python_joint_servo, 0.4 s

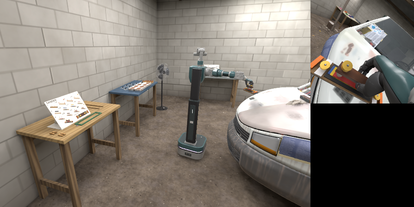R joints 90 107 -99 108 30 -67 82, 377 -657 218, 11 -31 -94, 41 -85 33, 22, tips 15 27 124, 24 64 126, 7 64 125, -10 43 56, -22 42 51. Torso joints 784. Base. Camera -2286 -533 768, 84 43 -33, 46 -89 0
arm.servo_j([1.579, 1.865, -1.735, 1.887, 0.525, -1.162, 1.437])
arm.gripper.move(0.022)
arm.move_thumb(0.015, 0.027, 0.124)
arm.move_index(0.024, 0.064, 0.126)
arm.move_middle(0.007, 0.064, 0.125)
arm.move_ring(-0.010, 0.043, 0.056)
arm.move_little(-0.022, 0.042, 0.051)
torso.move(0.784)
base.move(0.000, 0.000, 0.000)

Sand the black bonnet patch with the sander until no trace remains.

arm.servo_j([1.569, 1.742, -1.762, 1.732, 0.473, -1.307, 1.653])
arm.gripper.move(0.007)
arm.move_thumb(0.018, 0.058, 0.112)
arm.move_index(0.022, 0.048, 0.121)
arm.move_middle(0.006, 0.048, 0.117)
arm.move_ring(-0.010, 0.043, 0.055)
arm.move_little(-0.021, 0.041, 0.052)
